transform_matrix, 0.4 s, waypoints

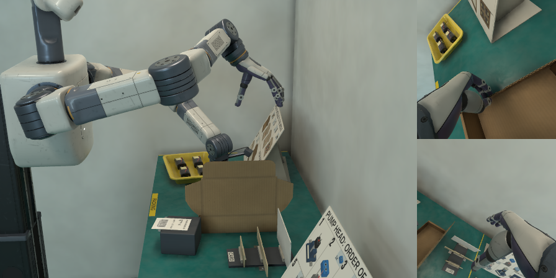R 623 23 473, 0 0 -100, 100 0 0, 96, tips 15 -12 123, 21 106 124, 4 106 125, -13 107 122, -28 104 102. L 531 256 55, 2 -34 -94, 5 -94 34, 0, tips 15 -43 123, 25 -55 125, 6 -57 124, -10 -43 56, -22 -42 51. Base. Camera 437 -1451 846, 3 95 -31, 100 -3 -2
right matrix: 0.002 1.000 0.003 0.623 1.000 -0.002 0.001 0.023 0.001 0.003 -1.000 0.473; gripper: 0.096; thumb: 0.015 -0.012 0.123; index: 0.021 0.106 0.124; middle: 0.004 0.106 0.125; ring: -0.013 0.107 0.122; little: -0.028 0.104 0.102
left matrix: 0.999 0.046 0.020 0.531 0.050 -0.940 -0.337 0.256 0.004 0.338 -0.941 0.055; gripper: 0.000; thumb: 0.015 -0.043 0.123; index: 0.025 -0.055 0.125; middle: 0.006 -0.057 0.124; ring: -0.010 -0.043 0.056; little: -0.022 -0.042 0.051
base: 0.000 0.000 0.000

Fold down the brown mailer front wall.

right matrix: 0.002 1.000 0.002 0.625 1.000 -0.002 0.001 0.023 0.001 0.002 -1.000 0.472
left matrix: 0.998 0.053 0.016 0.533 0.056 -0.937 -0.344 0.250 -0.003 0.344 -0.939 0.052; thumb: 0.018 -0.068 0.111; index: 0.021 -0.042 0.119; middle: 0.005 -0.047 0.119; ring: -0.010 -0.042 0.056; little: -0.021 -0.041 0.051
base: 0.000 0.000 -0.001
